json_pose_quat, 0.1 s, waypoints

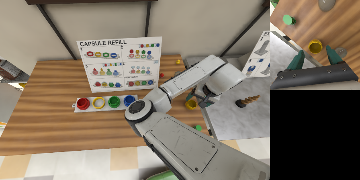R 628 -194 70, 0 0 -100, 71 71 0, 74. Base. Head -15 62. Camera 504 178 607, 45 -12 -88, -26 -97 0
{"arm": {"position": [0.628, -0.194, 0.070], "rotation": [0.001, -0.384, -0.923, -0.001], "gripper": 0.074}, "base": [0.000, 0.000, 0.000], "head": [-0.262, 1.081]}

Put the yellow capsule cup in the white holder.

{"arm": {"position": [0.628, -0.193, 0.070]}, "head": [-0.262, 1.079]}
